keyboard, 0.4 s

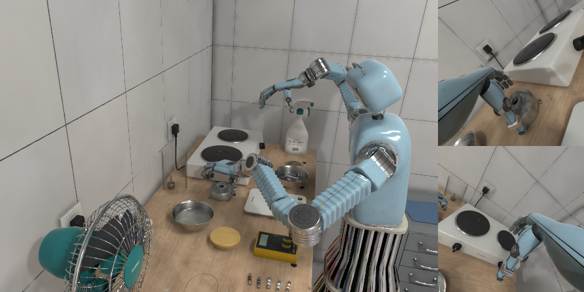R 263 494 1530, 0 100 0, -91 0 42, 108, tips 16 23 126, 25 155 127, 7 155 127, -11 156 122, -28 156 103. L 31 724 1263, -10 99 10, 68 14 -72, 108, tips 16 -23 127, 25 -155 127, 6 -155 127, -12 -156 122, -28 -156 103. Camera 777, 1 41 91, 100 -3 0

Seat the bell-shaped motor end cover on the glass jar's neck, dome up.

L> f24 q1
